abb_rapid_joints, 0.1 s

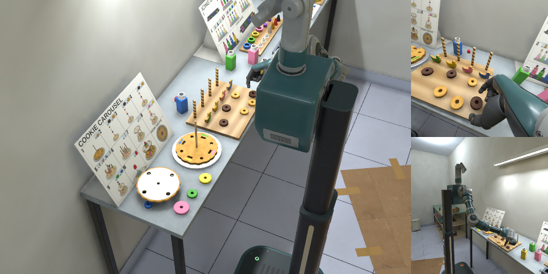R joints 160 137 -147 63 94 -65 -49, 309 -537 63, 2 43 -90, 100 -5 0, 34, tips 15 13 124, 15 81 125, 6 44 74, -10 40 66, -21 39 59. Torso joints 868. Base. Camera -202 1114 1530, 29 -63 -72, -92 -40 -2
MoveAbsJ [159.5,137.4,-147.1,62.8,94.1,-65.1,-48.8], vmax, fine, tool0;
g_MoveTo 34.2;
Set_thumb [15.2,13.2,124.3];
Set_index [15.4,81.1,125.3];
Set_middle [6.1,43.8,74.4];
Set_ring [-9.6,39.9,66.4];
Set_little [-20.9,38.9,59.3];
Set_torso [868.4];
Set_base [0.0,0.0,0.0];

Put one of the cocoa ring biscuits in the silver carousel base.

MoveAbsJ [164.6,139.3,-146.7,58.7,89.9,-66.7,-50.9], vmax, fine, tool0;
g_MoveTo 35.1;
Set_thumb [15.3,12.6,124.4];
Set_index [15.4,80.4,125.4];
Set_middle [6.1,43.3,74.4];
Set_ring [-9.7,40.4,66.4];
Set_little [-20.7,38.9,59.3];
